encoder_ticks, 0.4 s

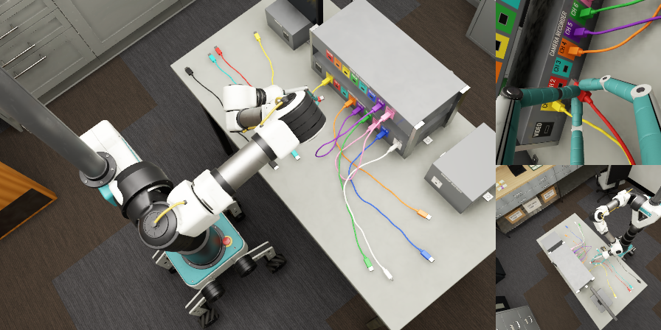R joints 103 4 -138 117 41 -89 -29, 609 -20 87, 77 -30 -56, -53 20 -83, 4, tips 0 -3 196, 11 1 198, -11 4 199. Torso joints 399. Base. Camera 144 -611 1428, 11 38 -92, 79 -60 -15
3216,2095,473,3376,2518,1040,1713,4,0,-3,196,11,1,198,-11,4,199,399,0,0,2048

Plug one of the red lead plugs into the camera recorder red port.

3131,2237,468,3313,2221,1208,1524,19,0,9,191,-16,-9,186,16,-9,186,398,0,0,2048
